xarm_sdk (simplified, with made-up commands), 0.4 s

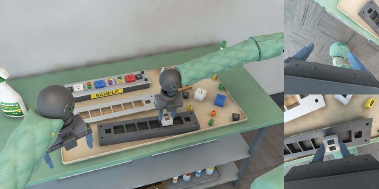R 656 -104 87, 0 0 -100, -38 -93 0, 44. L 544 345 313, 0 0 -100, 0 -100 0, 110. Camera 52 432 1004, 59 -40 -70, -55 -83 1
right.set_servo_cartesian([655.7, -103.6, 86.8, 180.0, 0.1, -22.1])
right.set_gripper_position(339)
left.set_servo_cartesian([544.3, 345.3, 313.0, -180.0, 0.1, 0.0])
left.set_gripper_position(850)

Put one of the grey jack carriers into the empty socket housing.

right.set_servo_cartesian([656.1, -103.8, 80.2, 179.9, 0.1, -22.1])
right.set_gripper_position(239)
left.set_servo_cartesian([544.1, 345.4, 313.0, -179.9, 0.1, 0.0])
